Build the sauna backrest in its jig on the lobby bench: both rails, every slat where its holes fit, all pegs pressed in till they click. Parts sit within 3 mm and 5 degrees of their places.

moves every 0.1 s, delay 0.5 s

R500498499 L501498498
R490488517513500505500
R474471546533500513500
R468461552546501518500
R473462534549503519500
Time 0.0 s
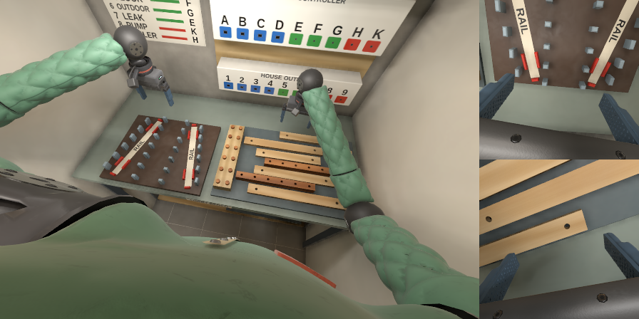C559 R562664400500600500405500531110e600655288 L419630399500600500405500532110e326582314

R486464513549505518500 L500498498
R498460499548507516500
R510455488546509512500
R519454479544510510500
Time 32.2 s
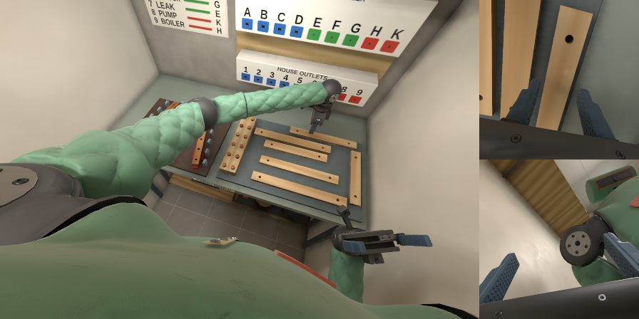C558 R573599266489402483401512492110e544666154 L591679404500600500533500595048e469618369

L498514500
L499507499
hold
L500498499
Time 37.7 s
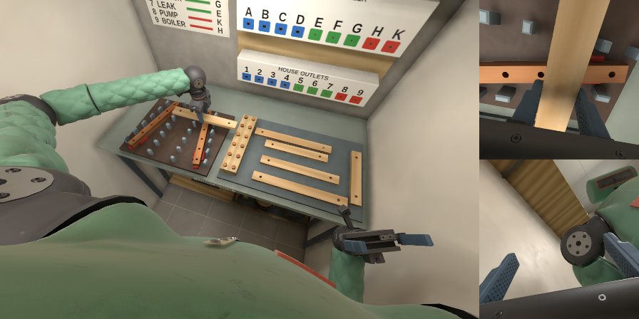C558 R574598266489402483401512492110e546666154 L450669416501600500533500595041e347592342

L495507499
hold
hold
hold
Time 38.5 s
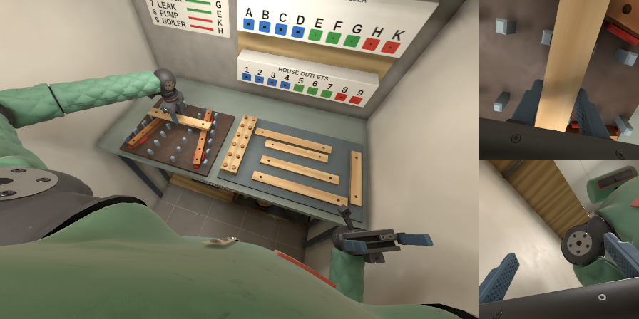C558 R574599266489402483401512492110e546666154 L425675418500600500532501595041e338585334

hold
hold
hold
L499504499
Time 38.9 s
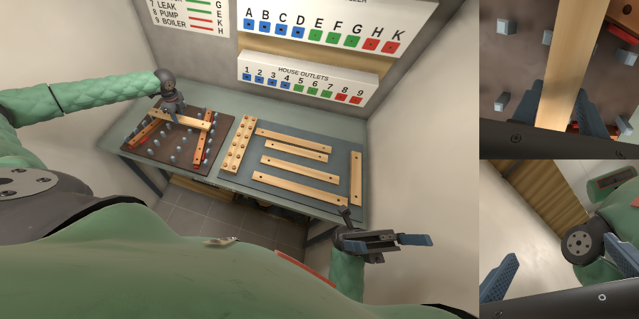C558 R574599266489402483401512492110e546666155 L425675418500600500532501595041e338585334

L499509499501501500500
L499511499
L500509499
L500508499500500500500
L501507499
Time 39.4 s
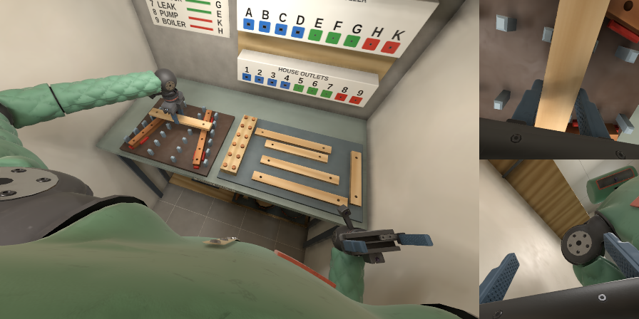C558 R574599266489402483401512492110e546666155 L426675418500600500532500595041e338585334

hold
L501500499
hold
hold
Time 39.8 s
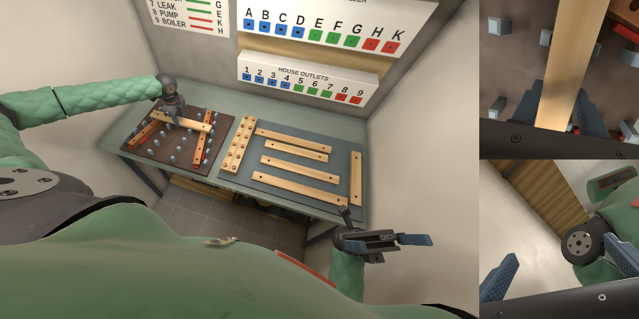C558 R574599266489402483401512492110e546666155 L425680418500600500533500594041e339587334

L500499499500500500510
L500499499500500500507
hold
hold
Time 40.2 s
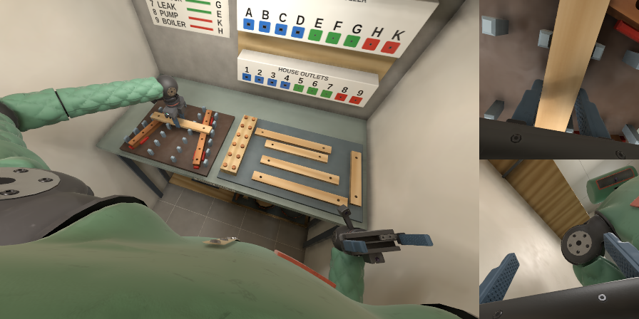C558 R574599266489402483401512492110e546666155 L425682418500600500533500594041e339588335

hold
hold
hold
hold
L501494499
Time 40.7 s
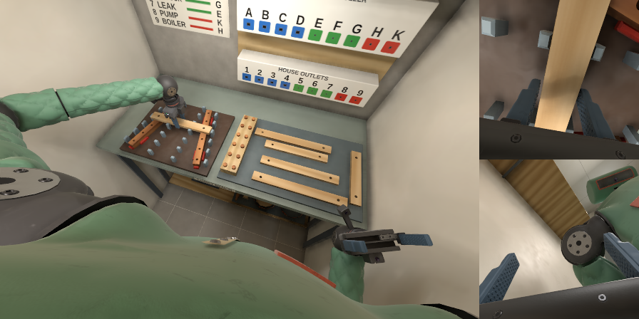C558 R574599266489402483401512492110e546666155 L425682418500600500533500595048e340588335

L501486499
L509478495
L522473488
L537477481
L551485475
L558494472
L561498471e524521519
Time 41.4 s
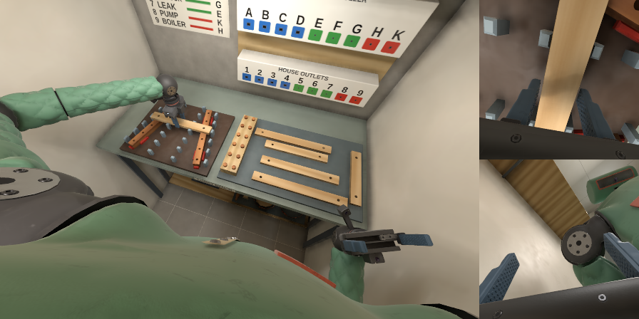C558 R574599266489402483401512492110e546666155 L425679418500600500533500595048e339586334

L560498471
L562498471
L560498471
L561498470
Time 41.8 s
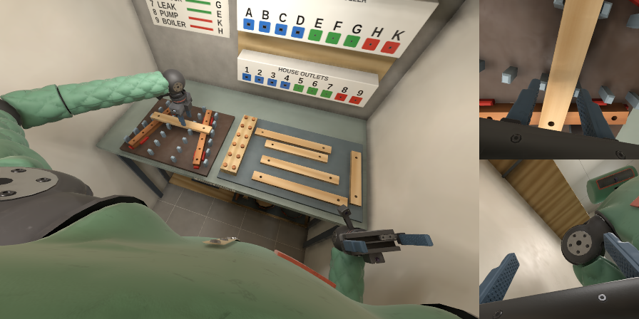C558 R575599266489402483401512492110e546666155 L442671410500600500533500594048e344591339

L560497470
L561498470
L561498471
L561499471e548524519
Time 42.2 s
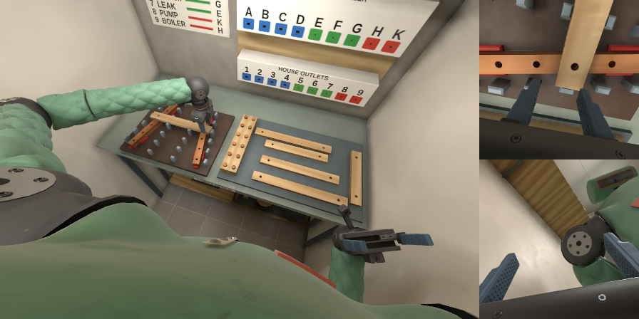C558 R574598266489402483401512492110e546666155 L466671399500600500533500595048e356600347

L561498471e550522518
L561498471
L560497471
L560498471
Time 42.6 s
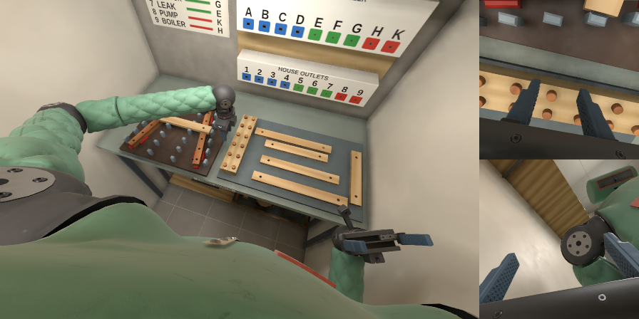C558 R574598266489402483401512492110e545666155 L491670387500600500533500594048e373611354

L556501472
L551507474
L537512482
L520516489
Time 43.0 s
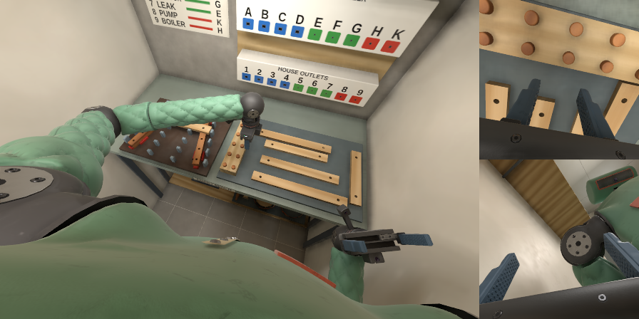C558 R574599266489402483401512492110e545666155 L515670375500600500533500594048e394621361

L504513497
L499506499500500499500
hold
hold
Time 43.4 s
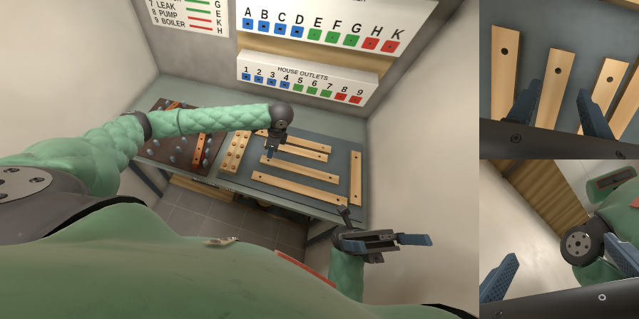C558 R573599266489402483401512492110e544666155 L537672365500600500533500594048e414628362

L500499499
hold
hold
L499499499
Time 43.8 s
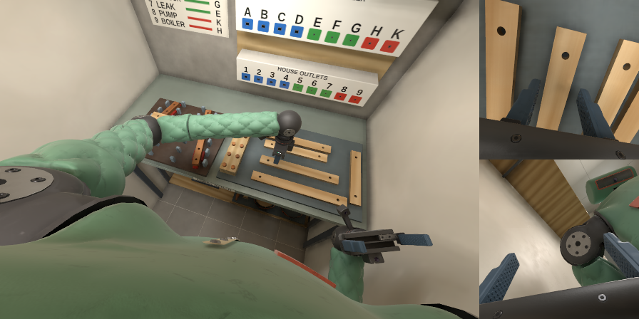C558 R573599266489402483401512492110e545666155 L540677364500600500533500594048e415630361

hold
hold
L500499500
hold
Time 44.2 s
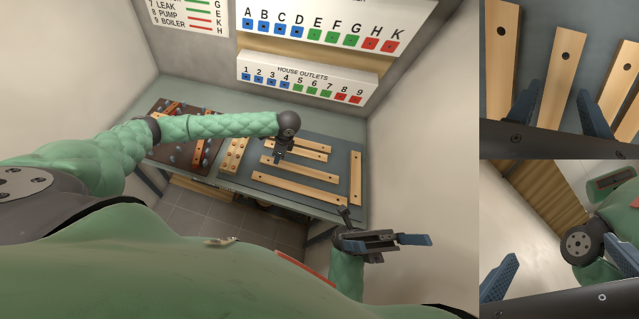C558 R573599266489402483401512492110e544666155 L540677364500600500533500594048e415630361

L501499499
L507499496
L515501494
L529503489
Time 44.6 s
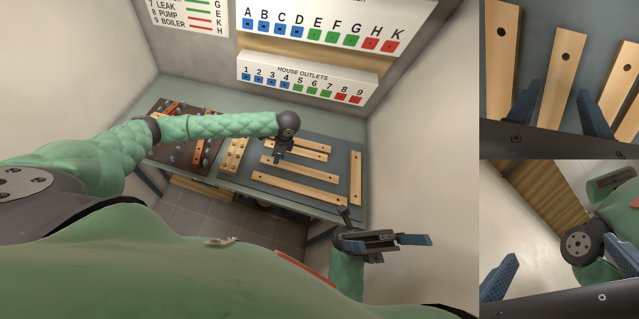C558 R573599266489402483401512492110e545666155 L540677364500600500533500594048e414630361

L541505486
L548508483
L545512484
L532517488
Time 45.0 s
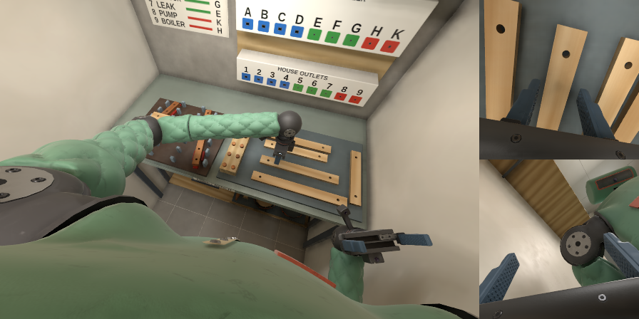C558 R573599266489402483401512492110e545666155 L543677363500600500533500594048e417631361

L515520495
L503519498
L499515499
L499509499
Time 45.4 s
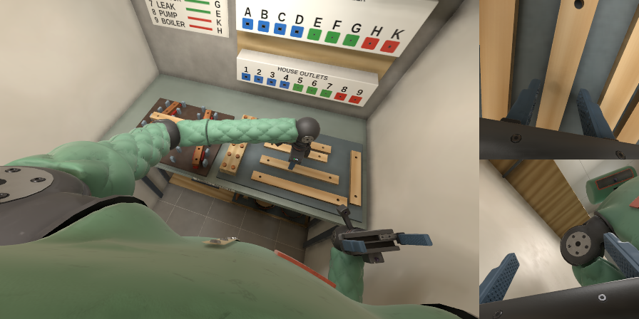C558 R573599266489402483401512492110e544666155 L560681357500600500533500594048e435635360

hold
hold
hold
hold
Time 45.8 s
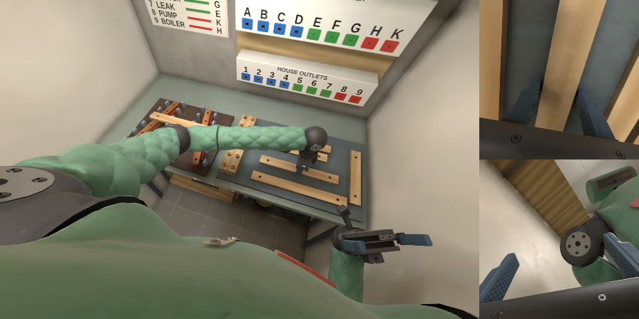C558 R573599266489402483401512492110e544666155 L564689356500600500533500594048e439638358

hold
L498498500
hold
hold
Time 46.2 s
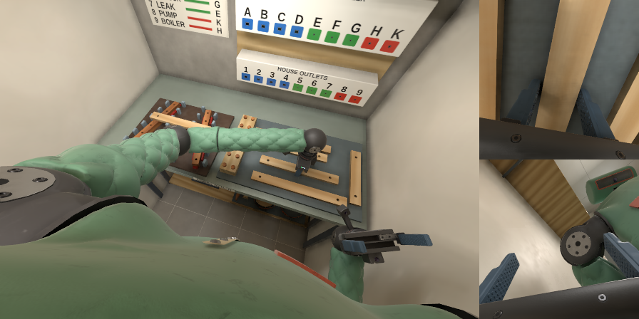C558 R573599266489402483401512492110e544666155 L564691356500600500533500594048e439639358

L499498499
hold
L499498499500500500460
L499499500500500500460
L499499500500500500460
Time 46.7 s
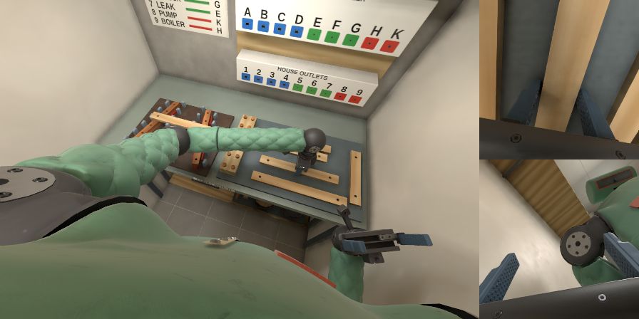C558 R573599266489402483401512492110e544666155 L564690356500600500533500594048e438638358

L499499499500500500490
L499499499500500500490
L499499499500500500490
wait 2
L499498499
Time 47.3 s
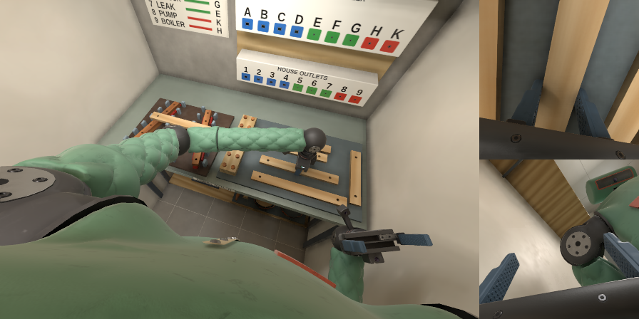C558 R573599266489402483401512492110e544666155 L564690356500600500533500594041e438638358

L499491499
L499481500
L496465501e499487511
L490455502e494483514
L471457509
L451469515
L439484520
L435493521
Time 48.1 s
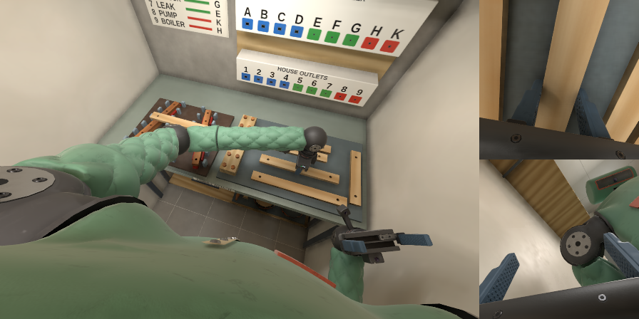C558 R573599266489402483401512492110e544666155 L564686356500600500533500594041e438636360

L435498521
L435499521
L435498521
L437498520
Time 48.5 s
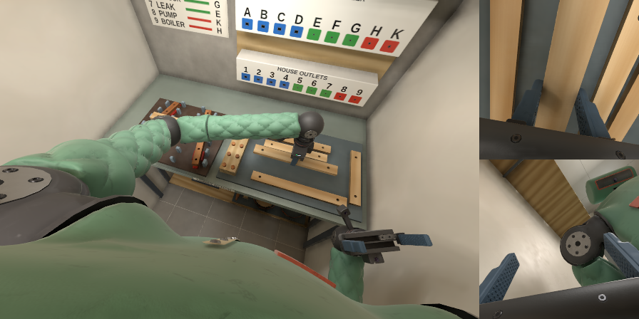C558 R573599266489402483401512492110e544666155 L550671360500600500533500594041e421629364

L438498520
L438498520
L436498521
L438498520
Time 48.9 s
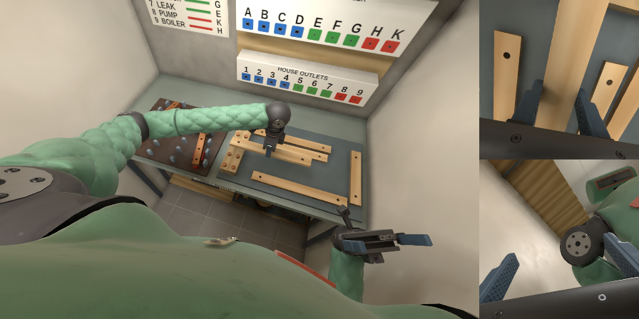C558 R573599266489402483401512492110e545666154 L524670369500600500533500594041e396622360

L438497520e452468481
L437498520
L438498520
L437498520
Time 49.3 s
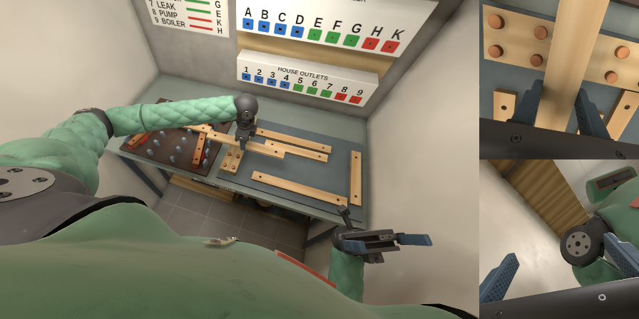C558 R574599266489402483401512492110e545666155 L498670378500600500533500594041e372612353

L436497521
L436497521
L437498520
L438498520
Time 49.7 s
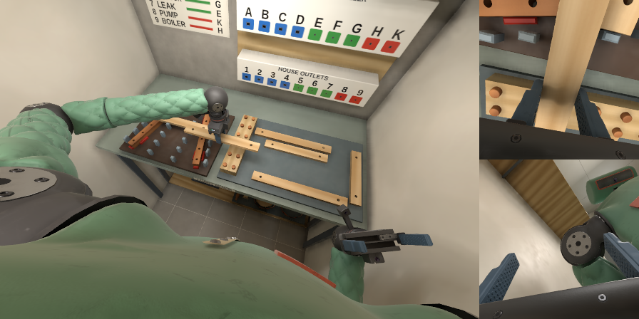C558 R574598266489402483401512492110e546666155 L472670387500600500533500594041e353599344

L442501519
L450504516
L466509510501500501500
L483511505
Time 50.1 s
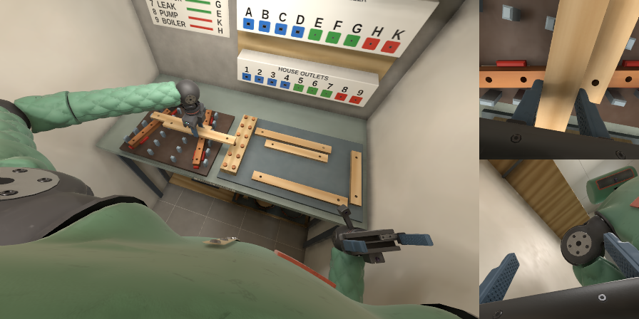C558 R574598266489402483401512492110e546666155 L446670396500600499533500594041e338586334

L495508501
hold
hold
hold
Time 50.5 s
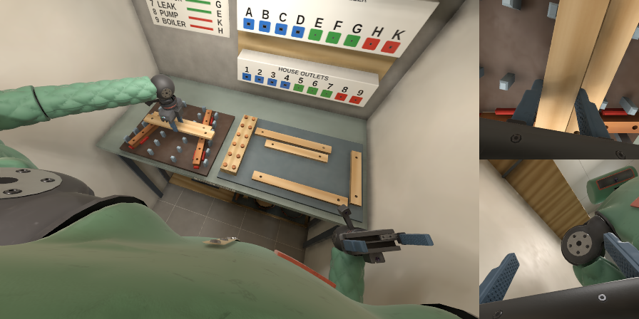C558 R575598266489402483401512492110e546666155 L423671404500600499533500594041e331578327

hold
hold
L501498499
L502498498
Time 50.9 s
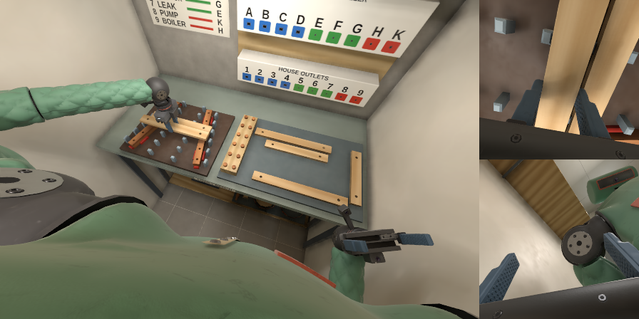C558 R575599266489402483401512492110e546666155 L421675405500600500533500594041e331579327

hold
hold
hold
L501503499
L501508499
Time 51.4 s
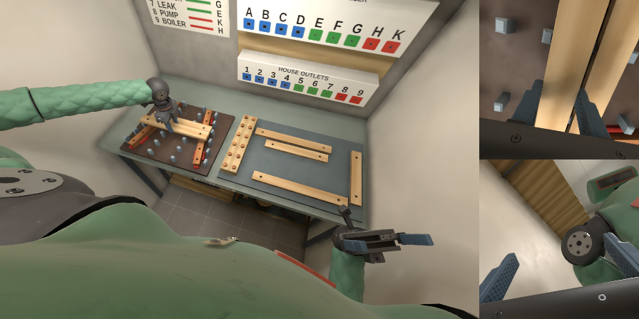C558 R575599266489402483401512492110e546666155 L421675405500600500533500594041e331579327

L501510499e504504504
L501509499
L501508500
L501506499
L501503499
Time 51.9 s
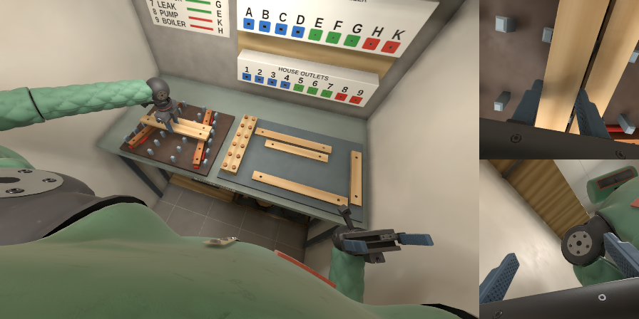C558 R574599266489402483401512492110e546666155 L421676405500600500533500594041e332580327

hold
L500498498500500500500
hold
hold
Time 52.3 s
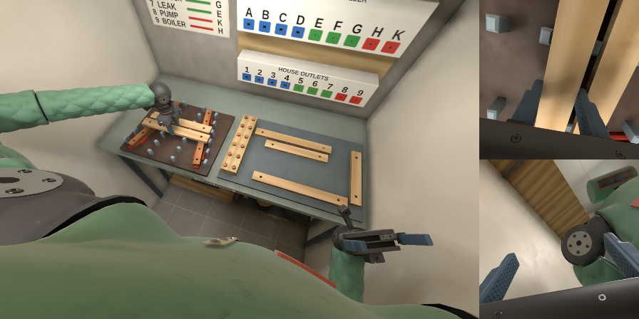C558 R574599266489402483401512492110e546666155 L421681405500600500533500595041e333581328

L501499499500500500510
L501499499500500500507
hold
hold
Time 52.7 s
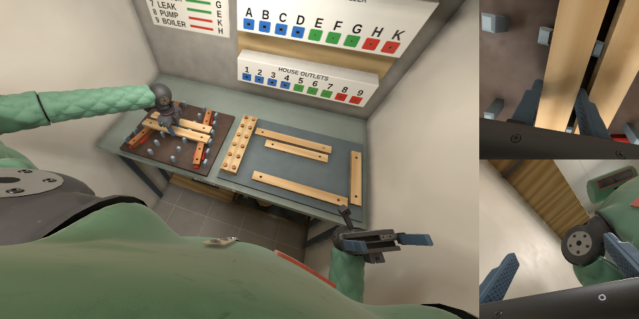C558 R574599266489402483401512492110e546666155 L421681405500600500533500594041e333581328

hold
hold
hold
hold
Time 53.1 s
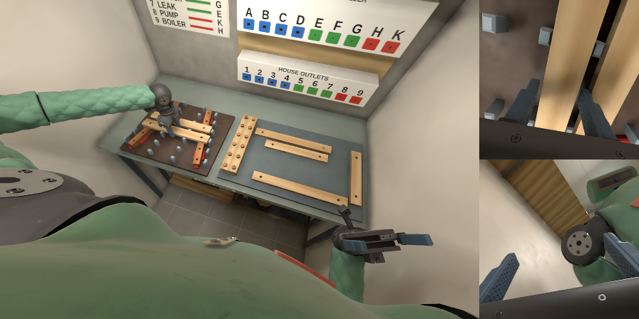C558 R574599266489402483401512492110e546666155 L421681405500600500533500594050e333582328

L501496499
L501489499
L504481497
L518475489
L535475480
L551482471
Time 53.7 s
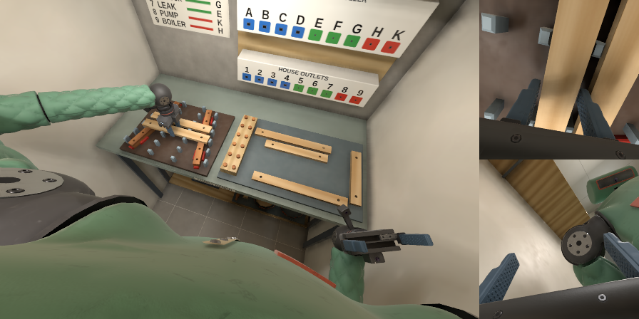C558 R574599266489402483401512492110e546666155 L421681405500600500533500594048e333581328

L559492467
L563497464
L562498464e526528521
L561498464e529529522
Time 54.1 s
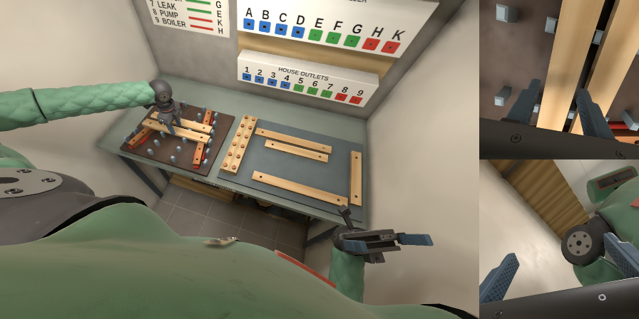C558 R575599266489402483401512492110e546666155 L428673401500600500533500595048e333580328

L563498463e534532523
L561498464
L562498464
L562498464
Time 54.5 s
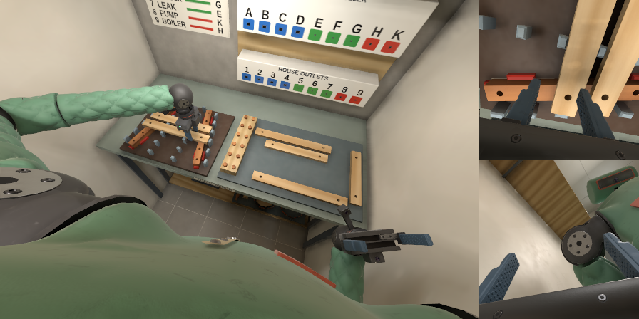C558 R574599266489402483401512492110e546666155 L452671387500600500533500595048e341591335

L562497464
L562498464
L563499463
L562498464
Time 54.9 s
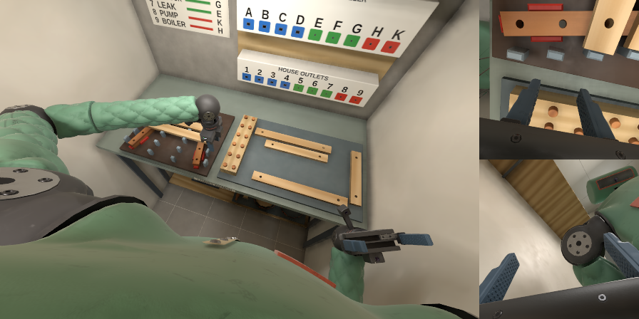C558 R574599266489402483401512492110e546666155 L478671373500600500533500595048e356605345

L561499464
L558503466
L551508471
L531514481
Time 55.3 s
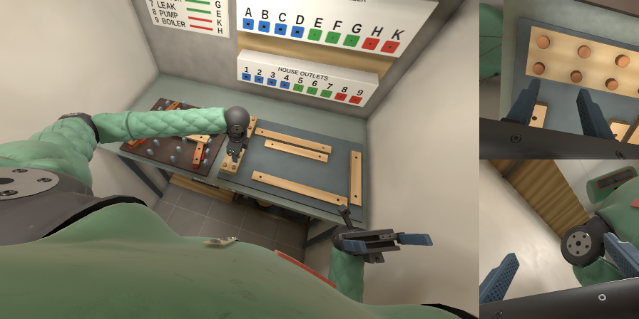C558 R574599266489402483401512492110e545666155 L503670358500600500533500594048e378620352

L513516491
L502512497
hold
hold
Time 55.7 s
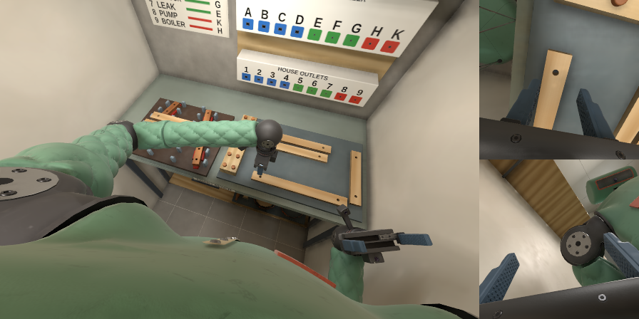C558 R573599266489402483401512492110e545666155 L526672345500600500533500594048e402632356

L500498500
hold
L500499499500499500500
L505499497
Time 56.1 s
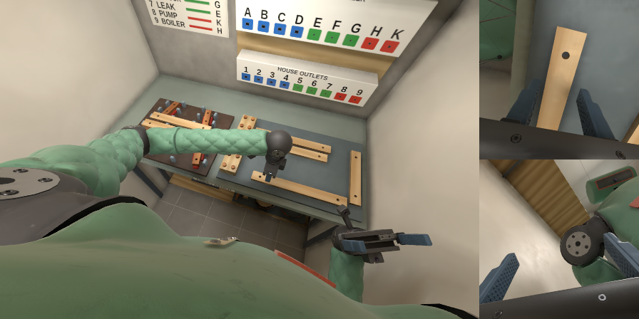C558 R573599266489402483401512492110e545666155 L530677343500600500533500594048e406635354

L512500495
L526501491e528506504
L542504486e544510504
L554505481
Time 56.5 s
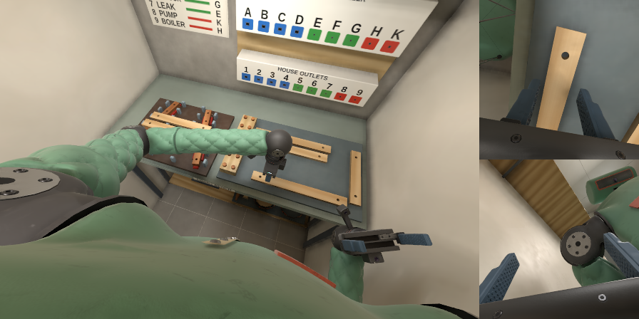C558 R573599266489402483401512492110e545666155 L530677343500600500532500595048e405635354

L558508479
L549513482
L533519488
L513522494
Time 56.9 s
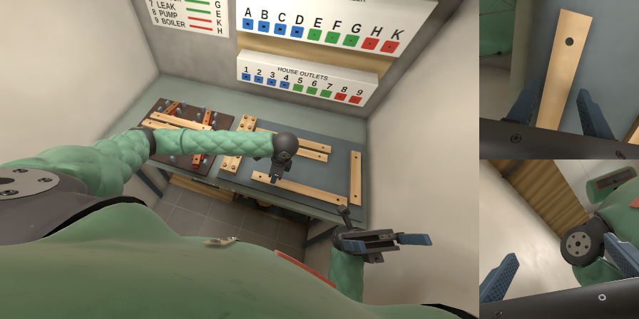C558 R574599266489402483401512492110e545666155 L540678340500600500532500595048e417638355

L503520498
L499514499
L499506500
hold
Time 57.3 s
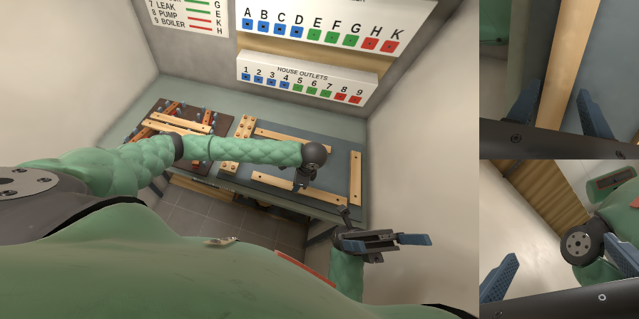C558 R573599266490402483401512492110e544666155 L558684333499600500532500595048e435643353

hold
hold
hold
hold
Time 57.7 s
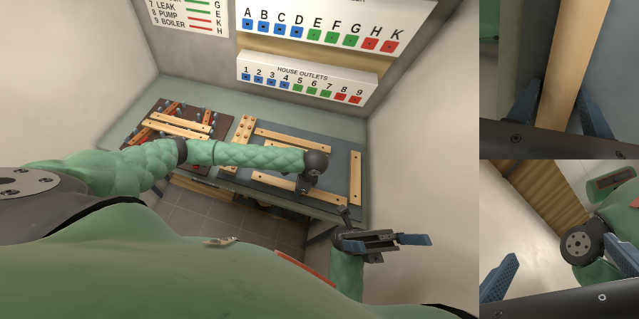C558 R573599266489402483401512492110e544666155 L560690333500600500532500595048e437645351

L497499500
hold
hold
hold
L499499499500500500460
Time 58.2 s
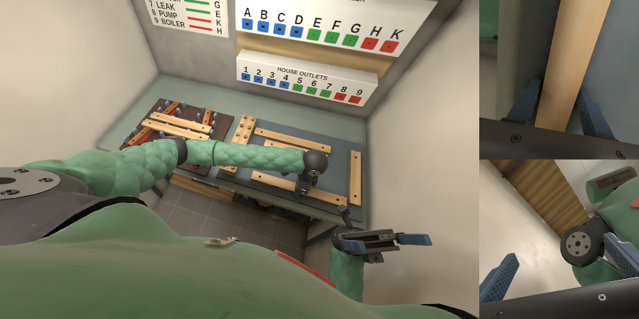C558 R573599266489402483401512492110e544666155 L560690333500600500532500595048e436645351

L499499499500500500460
L499498500500500500460
L499498500500500500490
L499498499500500500490
L499499499500500500490
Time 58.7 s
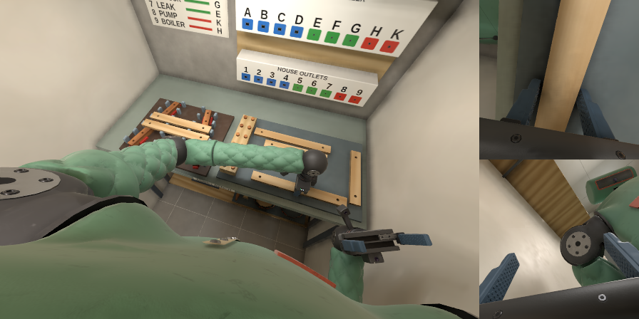C558 R573599266489402483401512492110e544666155 L560690333500600500532500595048e436645351

hold
hold
L500494499
L500486499
L497472500
